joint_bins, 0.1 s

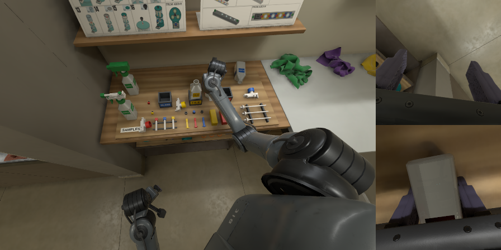R joints 12 19 17 96 49 -97 157, 473 -566 886, 25 -24 -94, -70 -71 0, 56. L joints -10 7 -31 120 3 -107 29, 310 90 798, 0 0 -100, 0 100 0, 94. Torso joints 424. Base. Head -50 65. Camera 200 -47 1536, 28 -33 -90, -77 -64 0

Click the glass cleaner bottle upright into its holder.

128 128 128 128 128 128 128 186 128 128 128 128 128 128 128 255 128 128 128 128 128 128
